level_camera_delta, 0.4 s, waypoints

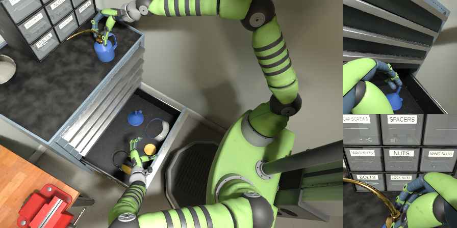R -176 675 631, -39 86 -34, -74 -7 67, 37, tips 17 16 148, 25 66 143, 6 71 145. L 59 1053 270, 51 60 62, 74 7 -67, 106, tips 15 19 143, 23 -102 144, 6 -102 144. Camera 1384, 16 90 41, 98 -17 0

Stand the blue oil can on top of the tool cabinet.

R500505500500500499539t498475494i499521499m500514499 L500500500500500500498t500500499i500501500m500501500
